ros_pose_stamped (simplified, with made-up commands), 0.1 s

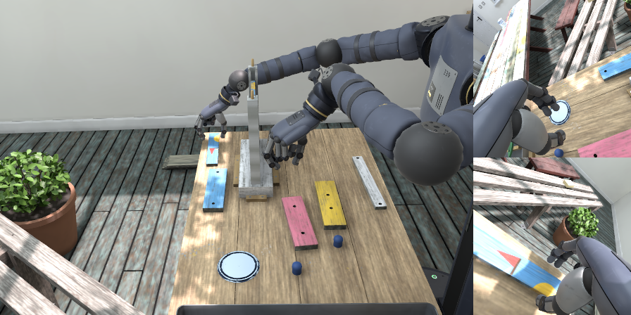R 745 -313 33, 0 0 -100, 100 7 0, 53, tips 15 13 125, 24 81 125, 6 82 125, -10 40 66, -21 40 59. L 500 170 232, 3 -1 -100, -97 -24 -2, 30, tips 15 -24 124, 24 -69 126, 6 -69 125, -9 -40 66, -21 -39 60. Base. Camera 524 1024 779, 9 -84 -53, -100 -7 -5
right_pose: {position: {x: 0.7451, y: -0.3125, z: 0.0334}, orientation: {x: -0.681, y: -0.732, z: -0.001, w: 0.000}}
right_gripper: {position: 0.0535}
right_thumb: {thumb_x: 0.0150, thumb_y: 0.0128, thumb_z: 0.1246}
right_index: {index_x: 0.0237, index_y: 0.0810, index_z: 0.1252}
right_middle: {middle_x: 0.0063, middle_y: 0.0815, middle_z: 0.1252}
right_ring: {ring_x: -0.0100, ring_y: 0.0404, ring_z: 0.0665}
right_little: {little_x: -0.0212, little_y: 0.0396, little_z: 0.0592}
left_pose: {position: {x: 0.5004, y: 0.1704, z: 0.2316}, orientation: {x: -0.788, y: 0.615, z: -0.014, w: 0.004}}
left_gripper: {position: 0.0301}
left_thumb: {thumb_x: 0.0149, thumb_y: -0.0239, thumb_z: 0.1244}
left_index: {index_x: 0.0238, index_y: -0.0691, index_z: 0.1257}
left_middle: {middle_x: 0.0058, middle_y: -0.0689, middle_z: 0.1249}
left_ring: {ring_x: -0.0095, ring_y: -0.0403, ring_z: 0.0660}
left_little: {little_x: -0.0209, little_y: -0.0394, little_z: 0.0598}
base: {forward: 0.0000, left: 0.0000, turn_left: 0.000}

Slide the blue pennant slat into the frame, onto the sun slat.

right_pose: {position: {x: 0.7431, y: -0.3118, z: 0.0202}, orientation: {x: -0.681, y: -0.732, z: -0.001, w: 0.000}}
right_gripper: {position: 0.0441}
right_thumb: {thumb_x: 0.0149, thumb_y: 0.0172, thumb_z: 0.1245}
right_index: {index_x: 0.0237, index_y: 0.0769, index_z: 0.1252}
right_middle: {middle_x: 0.0063, middle_y: 0.0774, middle_z: 0.1252}
right_ring: {ring_x: -0.0100, ring_y: 0.0404, ring_z: 0.0666}
right_little: {little_x: -0.0209, little_y: 0.0396, little_z: 0.0592}
left_pose: {position: {x: 0.5005, y: 0.1704, z: 0.2315}, orientation: {x: -0.788, y: 0.615, z: -0.014, w: 0.004}}
left_gripper: {position: 0.0302}
left_thumb: {thumb_x: 0.0151, thumb_y: -0.0245, thumb_z: 0.1245}
left_index: {index_x: 0.0239, index_y: -0.0692, index_z: 0.1258}
left_middle: {middle_x: 0.0058, middle_y: -0.0690, middle_z: 0.1249}
left_ring: {ring_x: -0.0095, ring_y: -0.0403, ring_z: 0.0653}
left_little: {little_x: -0.0216, little_y: -0.0394, little_z: 0.0591}
